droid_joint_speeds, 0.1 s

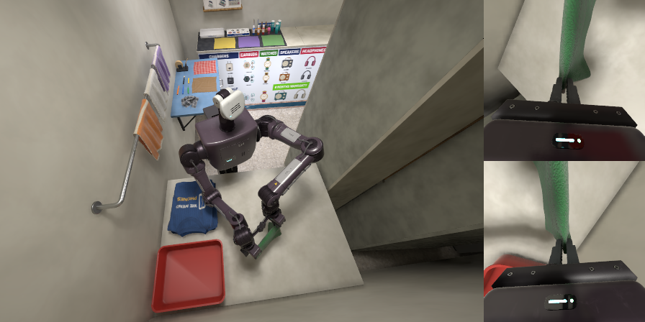R joints 27 -3 -14 98 20 -105 -115, 594 -119 204, 34 11 -93, 87 35 36, 8. L joints 109 15 -111 99 -75 -6 104, 525 55 208, 35 11 -93, -87 -35 -36, 8. Torso joints 770. Base. Camera 633 -186 1212, -48 21 -85, 43 90 -2

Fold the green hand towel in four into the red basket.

[0.27, -0.15, 0.24, -0.34, -0.05, 0.34, -0.06, 0.95, 0.02, -0.17, -0.07, -0.50, 0.11, -0.12, -0.43, 0.95, 0.000, 0.000, 0.000, 0.00]
